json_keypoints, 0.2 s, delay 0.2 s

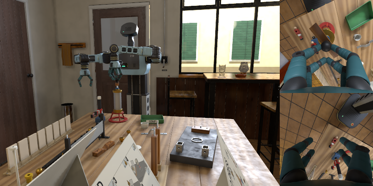R 378 -299 251, 0 0 -100, -57 82 0, 66, tips 19 -41 131, 19 41 131, -19 41 131, -19 -41 131. L 496 36 325, 0 1 -100, 24 97 0, 19, tips 19 17 130, 19 -19 131, -19 -5 126, -19 5 126. Base. Camera 1956 734 514, -93 -32 -18, -33 95 -1
{"right": {"points": [378.2, -299.5, 371.3, 403.1, -334.3, 251.3, 353.9, -264.2, 251.4], "thumb": [18.6, -41.0, 130.9], "index": [18.6, 40.9, 131.2], "middle": [-18.6, 41.1, 131.4], "ring": [-18.6, -40.9, 131.4]}, "left": {"points": [496.4, 35.3, 444.6, 500.7, 55.0, 324.7, 491.1, 16.9, 324.5], "thumb": [18.5, 17.0, 130.1], "index": [18.6, -18.5, 130.6], "middle": [-18.6, -5.2, 125.6], "ring": [-18.6, 5.1, 125.7]}, "base": [0.0, 0.0, 0.000]}

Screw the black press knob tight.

{"right": {"points": [378.7, -299.5, 371.1, 403.6, -334.4, 251.0, 354.3, -264.1, 251.1], "index": [18.6, 40.7, 131.1], "middle": [-18.6, 41.1, 131.5], "ring": [-18.6, -40.8, 131.5]}, "left": {"points": [482.9, 21.0, 441.2, 494.8, 24.6, 321.2, 471.1, 18.3, 321.2], "thumb": [18.5, -5.3, 119.6], "index": [18.6, 16.0, 111.9], "middle": [-18.6, 13.8, 114.6], "ring": [-18.6, -13.9, 114.8]}, "base": [0.1, 0.0, 0.000]}
